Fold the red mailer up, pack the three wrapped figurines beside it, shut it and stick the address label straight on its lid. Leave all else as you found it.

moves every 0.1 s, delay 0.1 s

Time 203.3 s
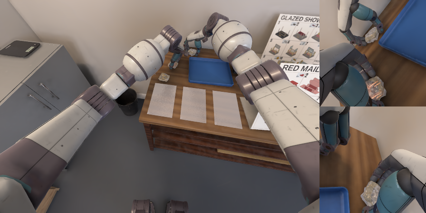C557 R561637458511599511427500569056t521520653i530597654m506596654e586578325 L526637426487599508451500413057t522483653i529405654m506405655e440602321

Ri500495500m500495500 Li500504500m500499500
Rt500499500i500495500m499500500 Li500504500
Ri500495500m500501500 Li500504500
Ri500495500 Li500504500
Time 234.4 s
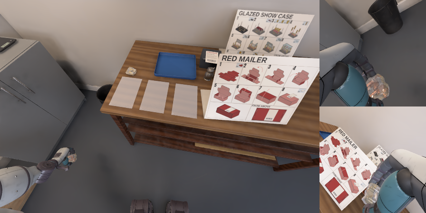C557 R656556281502596529471473592045t521523653i530585655m506592654e648602181 L339741302489599499519501402047t521480653i530410654m506416654e338583227

L514448509500508500500
L513448509500508500500
L513448510501508500500
L514448510501508500500
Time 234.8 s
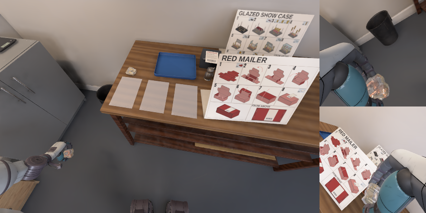C557 R656556281502596529471473592045t521523653i530585655m506592654e648602181 L345719305488599501507502400047t521480653i530410654m506416654e332563229

L514448510500508500500
L513448510500507500500
L513448510501507500500
L514448510501508500500
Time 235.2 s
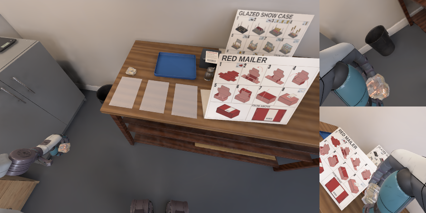C557 R656556281502596529471473592045t521523653i530585655m506592654e648602181 L351696310487599504496503400047t521480653i530410654m506416654e329543229

L514448509500508500500
L513448509500508500500
L513449509501508500500
L513449509501507500500
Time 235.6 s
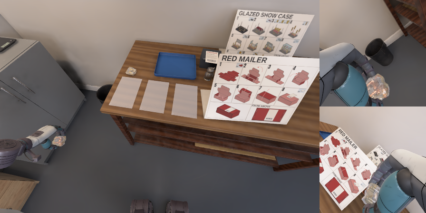C557 R656556281502596529471473592045t521523653i530585655m506592654e648602181 L357673313487599506484504401047t521480653i530410654m506416654e330523229

L513448510500507500500e510447512
L513448510500508501500e514442518
L514450509500508501500e518442519
L514450509501507500500e520445514
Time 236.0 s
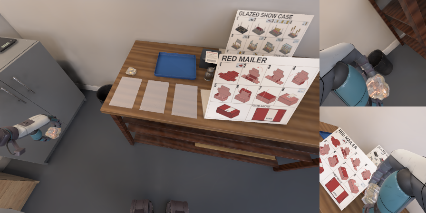C557 R656556281502596529471473592045t521523653i530585655m506592654e648602181 L363651318486599509473505404047t521480653i530410654m506416654e336499236

L515450510501507500500
L517452511500508500500
L520455512500509500500
L524458513501509500500
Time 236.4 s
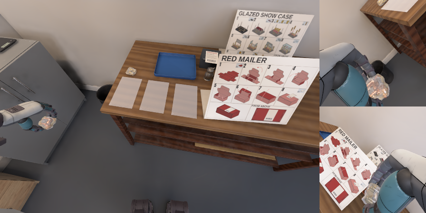C557 R656556281502596529471473592045t521523653i530585655m506592654e648602181 L370630322486598511462505408047t521480653i530410654m506417654e344480237

Rt502519496m501494499 L528461515501510500500
L532465517500510500500
L535468519501511501500
L538471520501511501500
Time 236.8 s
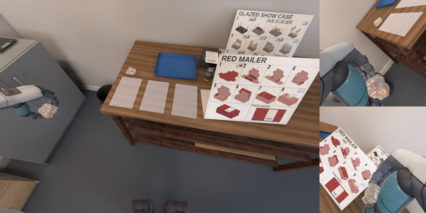C556 R656556281502596529471473592045t521524653i530586655m506592655e648602181 L383613329487598514448505415047t521480653i530410654m506417654e351469239

L540473520501511500500
L541473521501512500500
L541473520501512500500
L541473520501511500500
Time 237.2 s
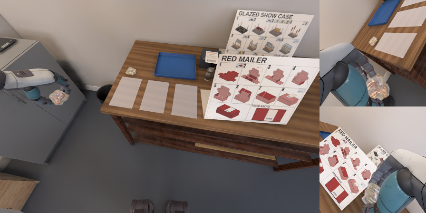C557 R656556281502596529471473592045t521524653i530586655m506592655e648602181 L401601338488598517434505425047t521480653i530410654m506416654e358462245

L541473521501511499500
L541473521501512500500
L540474520501512500500
L536475519501510500500
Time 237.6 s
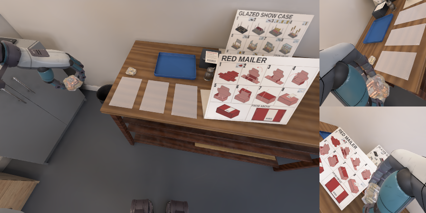C557 R656556281502596529471473592045t521524653i530586655m506592655e648602181 L420589346490597520422505438047t521480653i530410654m506417654e362459252

L532478517501509499500e497509509
L527482514501508499500e492513507
L520486510500506499500e493511507
L514489508500504499500e496506506
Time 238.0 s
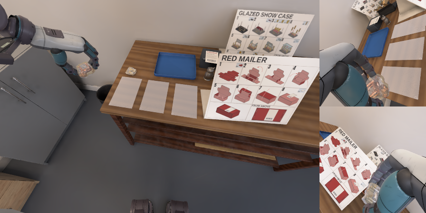C557 R656556281502596529471473592045t521524653i530586655m506592655e648602181 L433580353492597522415505448047t521480653i530410654m506417654e362461256

L510494505501503500500e498505504
L505497503e498504502
Le498502500
L500500500500500499500
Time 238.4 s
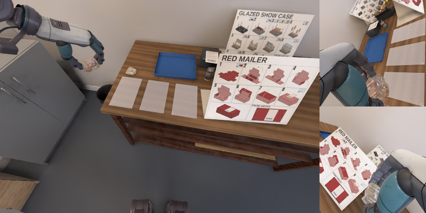C557 R656556281502596529471473592045t521524653i530586655m506592655e648602181 L437578355493597523413505451047t521480653i530410654m506417654e361462257

hold
L499500500
hold
Le498502499
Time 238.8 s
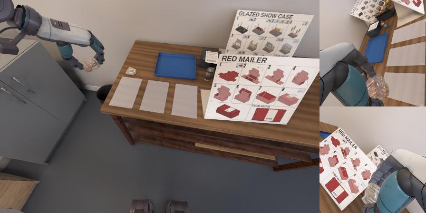C557 R656556281502596529471473592045t521524653i530586655m506592655e648602181 L437578355494597523413505451047t521480653i530410654m506417654e361463257

Le494507499
L500500500e490512498
Le488515497
Le486518497
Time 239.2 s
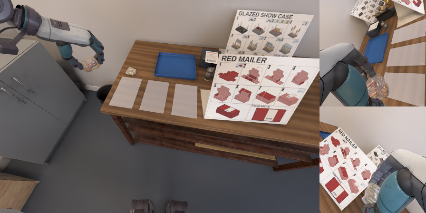C557 R656556281502596529471473592045t521524653i530586655m506592655e648602181 L437578355493597522413505451047t521480653i530410654m506417654e357467256

Le485520497
Le484522497
Le484524497
Le483527497
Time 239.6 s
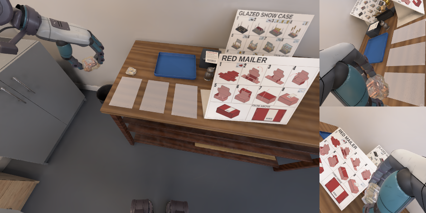C557 R656556281502596529471472592045t521524653i530586655m506592655e648602181 L437578355493597522413505451047t521480653i530410654m506417654e350476255

Le483529497
Le484531498
L501500500e484532498
Le486532499
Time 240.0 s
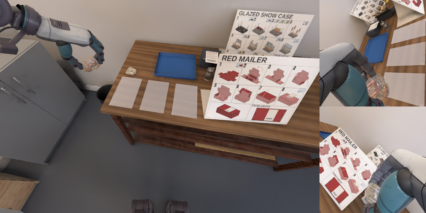C557 R656556281502596529471473592045t521524653i530586655m506592655e648602181 L437578355493597522413505451047t521480653i530410654m506417654e343489254

Le487531499
Le489531500
Le491528500
Le492527500
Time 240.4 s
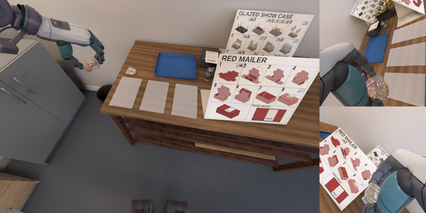C557 R656556281502596529471473592045t521524653i530586655m506592655e648602181 L437578355493597522413505451047t521480653i530410654m506417654e338502254

Li498514497m501507498e493525500
Le495520500
Le496520501
Le496518500
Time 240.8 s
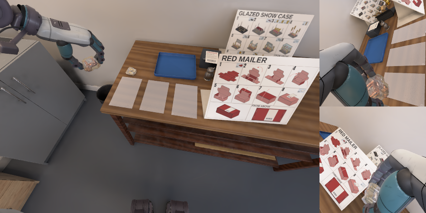C557 R656556281502596529471473592045t521524653i530586655m506592655e648602181 L437578355493597522413505451046t521480653i528410654m506416655e336512254

Le497518501
Le497516500
Le498515501
Le498515501
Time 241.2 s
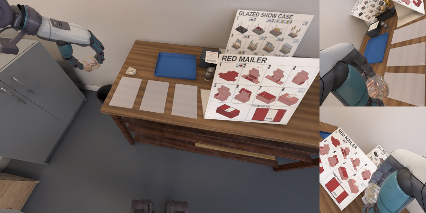C557 R656556281502596529471473592045t521524653i530586655m506592655e648602181 L437578355494597522413505451046t522480653i528410654m506416655e335519254

Le498513500
L499500500e500512502
Le499512501
Le499512501
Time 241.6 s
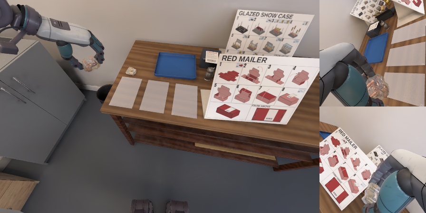C557 R656556281502596529471473592045t521524653i530586655m506592655e648602181 L437578355494597522413505451046t522480653i528410654m506416655e334525255

hold
Le499510501
Lt500478496i501514497
Le499510502
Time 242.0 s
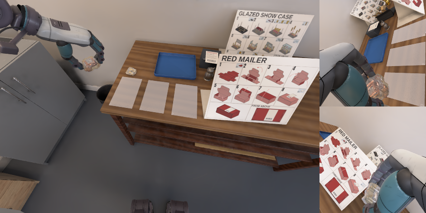C557 R656556281502596529471473592045t521524653i530586655m506592655e648602181 L437578355494597522413505451046t522480653i528410654m506416655e334529255

Re500500501 Le500511502
Re499501501 Le500512502
hold
Re500500501 Le500509502
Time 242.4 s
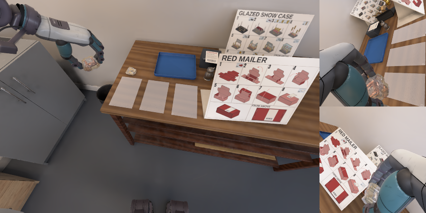C557 R656556281502596529471472592045t521524653i530586655m506592655e648602182 L437578355494597522413505451046t521480653i529410654m506416655e334533255

Le501510502
hold
hold
hold
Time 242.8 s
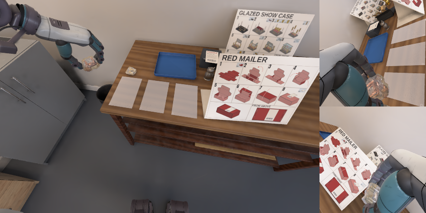C557 R656555281502596529471473592045t521524653i530586655m506592655e648602182 L437577355494597522413505451046t521480653i529410654m506416655e334535255

hold
Rt503518497m500493498
hold
L499499500
L498499500
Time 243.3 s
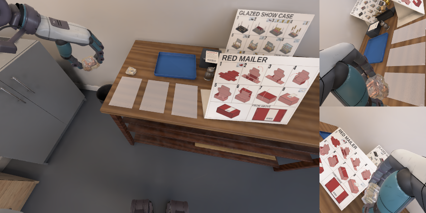C557 R656555281502596529471473592045t523524653i530586655m506592654e648602182 L437577355494597522413505451046t521480653i529410654m506416655e334535255

L497499500
L497500500500499500500
L496499500
L496499500
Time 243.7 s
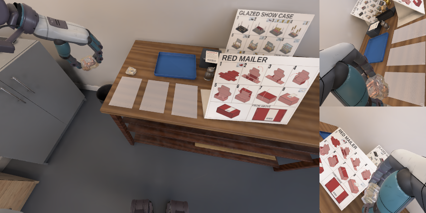C557 R656555281502596529471473592045t523524653i530586655m506592654e648602182 L435577355494597522413506451046t521480653i529410654m506416655e333535254

L495499500500499501500
L493499500
Rt501518497 L493498500500499500500
L492498499500498500500e497496492
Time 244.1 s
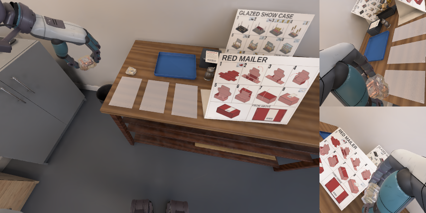C557 R656555281502596529471473592045t523524653i530586655m506592654e648602182 L433577355493597522414505450046t521480653i529410654m506416655e333534252

L491498499500498500500e498495492
L491498499e497496492
L491500499500498500500e497497492
L490498500
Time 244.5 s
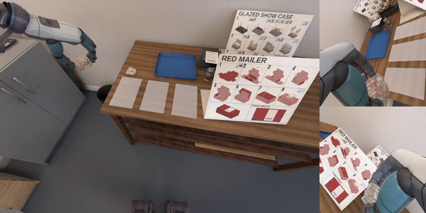C557 R656556281502596529471473592045t523523653i530586655m506592654e648603182 L429577355492597522415505448046t521480653i529410654m506416655e332533249

L489497499500498500500
L489498499500498500500
Rt500518497 L489498499500498500500
L488498498500498500500
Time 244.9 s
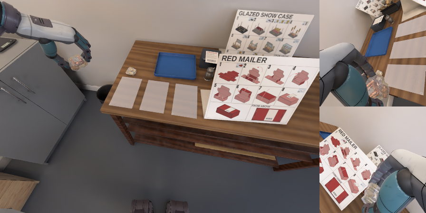C557 R656556281502596529471473592045t523523653i530586655m506592654e648602182 L424576354492597522417505445046t521480653i529410654m506416655e331533245

Re500501500 L487498498500497500500e498497489
L487498498500497500500e498497490
L487498498500497500500e498500490
L487499497e498501490
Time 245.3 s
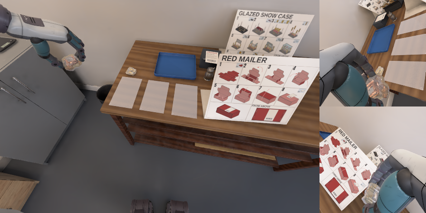C557 R656556281502596529471472592045t522523653i530586655m506592654e648603182 L419575354491597522419506442046t521480653i529410654m506416655e330533240

L487499497500498501500
L487498498500497501500
L487499498500497500500
L488499497500497500500
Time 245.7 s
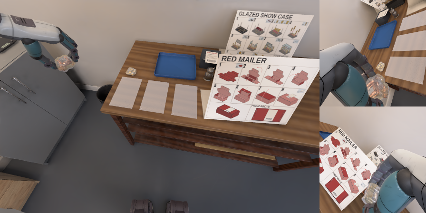C557 R656556281502596529471473592045t522523653i530586655m506592654e648603182 L413575353490597521421505439046t521480653i529410654m506416655e330534236

L488500496500497500500
L488500497500497500500e499506489
L488500497500497500500e500506490
Re500498497 L489500497e499510492
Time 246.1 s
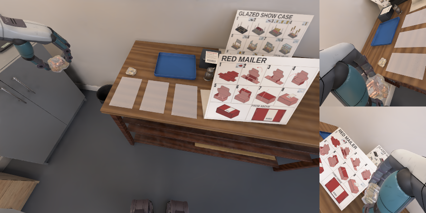C557 R656556281502596529471473592045t522523653i530586655m506592654e648602182 L408574351489597521424505435046t521480653i529410654m506416655e329536231

L490500497500498500500
L489503496500497500500
L488505496500497500500
Re500501500 L488504496500497500500t502478497e500518492
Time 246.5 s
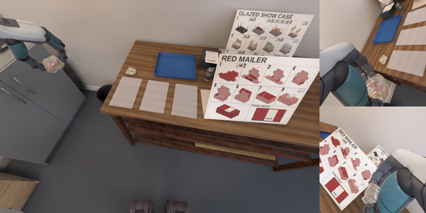C557 R656556281502596529471473592045t522523653i530586655m506592654e648602181 L404575350488597521426505433046t521480653i529410654m506416655e329539228

L491503496e501516495
L494503497500498501500e501513497
L496503498e501513498
L497503499500499500500e501512499
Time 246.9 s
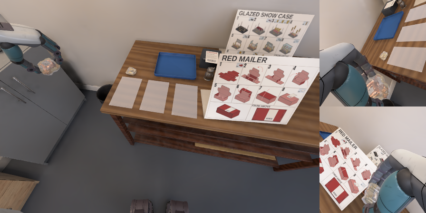C557 R656556281502596529471473592045t522523653i530586655m506592654e648602181 L400576348487597520428505431046t521480653i529410654m506416655e329546226

L498503499500499500500e501513499
L499505499e501515499
L501503500e502512503
L502505500e502512504
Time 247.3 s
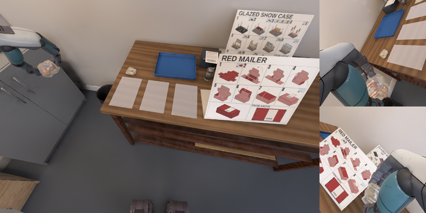C557 R656556281502596529471473592045t522523653i530586655m506592654e648602181 L400578348487597520429505430046t521480653i529410654m506416655e330552227

L504504500e502514504
L505503501e502514504
L507504502e502512506
L508504503500501500500e502510508
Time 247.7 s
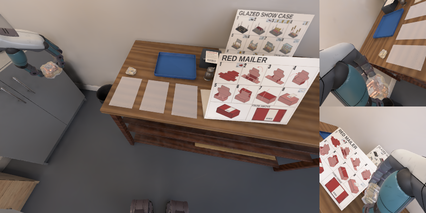C557 R656556281502596529471473592045t522523653i530586655m506592654e648602181 L401580348487597520429505430046t521480653i529410654m506416655e331557229

L509503503500502500500e502507509
L510502503500502500500e502507509
L511502503500502500500e502508509
R500500500 L512503504500502500500e502507510
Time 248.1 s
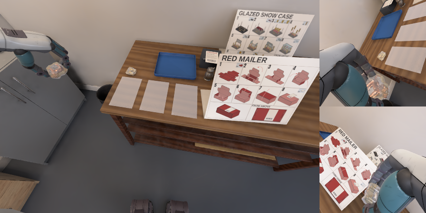C557 R656556281502596529471473592045t522523653i530586655m506592654e648602181 L405581350487597521427505432046t521480653i529410654m506416655e332560233

L511502504500502500500e502507510
L511501504500502500500e502507510
L512500504500502499500e503506512
L513499504500502499500e503508512
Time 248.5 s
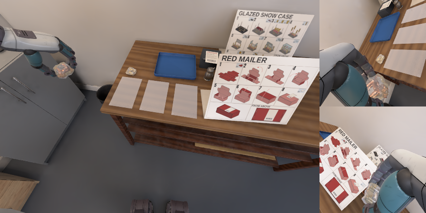C557 R656556281502596529471473592045t522523653i530586655m506592654e648602181 L410582351488597521425505434046t521480653i529410654m506416655e333563238

L513500504500503500500e504510513
L513500504501503500500
L514499504501503500500
L515499504500503500500
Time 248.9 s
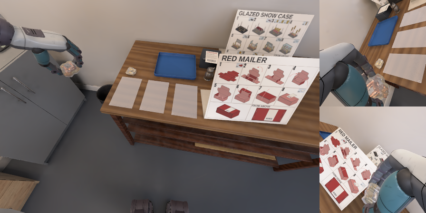C557 R656556281502596529471473592045t522523653i530586655m506592654e648602181 L416582353489597522423505437046t521480653i529410654m506416655e335567244

L516498504500503500500e506508517
L516498504500504500500e506506517
L516498504500504500500e506505517
L516497504500503499500e506504516
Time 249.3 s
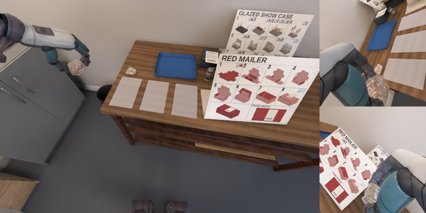C557 R656556281502596529471473592045t522523653i530586655m506592654e648602181 L423581355490597522419505441046t521480653i529410654m506416655e338570251

L517497504500503499500e506504516
L517496504500504500500e506502517
L516496504500504500500e506500517
L516496504500504500500e505500516
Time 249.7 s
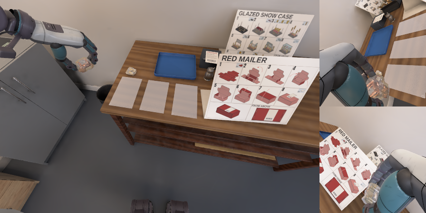C557 R656556281502596529471473592045t522523653i530586655m506592654e648602181 L431580357491597523416505445046t521480653i529410654m506416655e340571259

L516497503500504500500e505499515
L515496503500503500500e505497515
L514495503500503499500e505498513
L514495502500504499500e505498513
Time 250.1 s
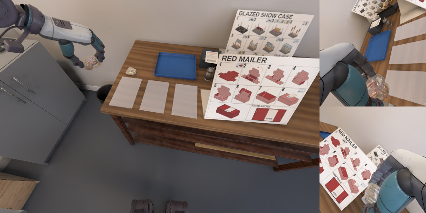C557 R656556281502596529471473592045t522523653i530586655m506592654e648602181 L437578358492597523414505450046t521480653i529410654m506416655e343570265

L513496502501503500500e504498511
L513496502501503500500e504497511
L512496502500503500500e504496511
L511496501500503500500e504496511
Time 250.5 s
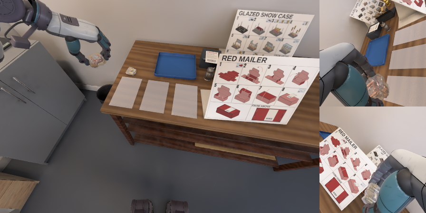C557 R656556281502596529471473592045t522523653i530586655m506592654e648602181 L443576359493597524411505454046t521480653i529410654m506416655e345569270

L510496501e503496509
L509497501500502499500e504497508
L508496501500502499500e503496507
L508497501500502500500e502496507
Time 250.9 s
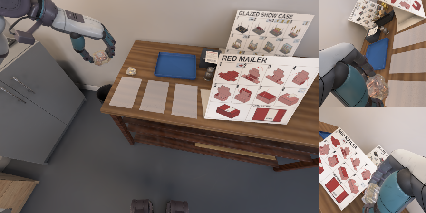C557 R656556281502596529471473592045t522523653i530586655m506592654e648602181 L448575360494597524410505457046t521480653i529410654m506416655e346568274

L507497501500502500500e503497507
L506498501e502497505
L505498500500501500500e501497504
L504499500500501500500e502498504
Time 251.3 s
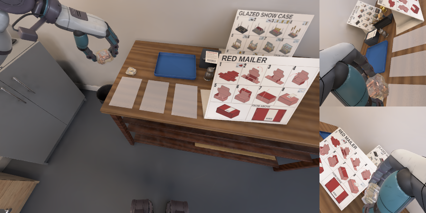C557 R656556281502596529471473592045t522523653i530586655m506592654e648602181 L451574360495597524409505459046t521480653i529410654m506416655e347566276

L503498500500501500500e501498503
hold
L501499500
hold
